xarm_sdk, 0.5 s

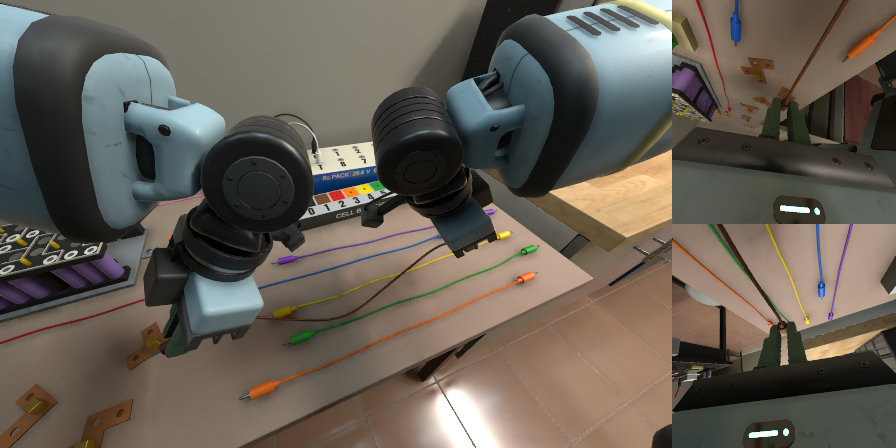R 454 -224 909, 10 -60 -79, 99 9 6, 10. L 352 147 910, -21 57 -79, -90 -42 -7, 11. Base. Camera 237 -9 1170, 71 -7 -70, -10 -99 0
right.set_servo_cartesian([453.7, -223.6, 908.7, 175.6, 37.6, 92.4])
right.set_gripper_position(80)
left.set_servo_cartesian([352.3, 146.8, 909.9, -175.0, 37.1, -61.8])
left.set_gripper_position(84)
base.move(0.0, 0.0, 0.0)

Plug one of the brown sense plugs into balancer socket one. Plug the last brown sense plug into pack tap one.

right.set_servo_cartesian([509.0, -198.5, 958.0, 171.9, 24.0, 74.1])
right.set_gripper_position(0)
left.set_servo_cartesian([421.4, 119.4, 962.3, -171.9, 23.3, -44.1])
left.set_gripper_position(0)
base.move(0.0, -0.1, 0.0)
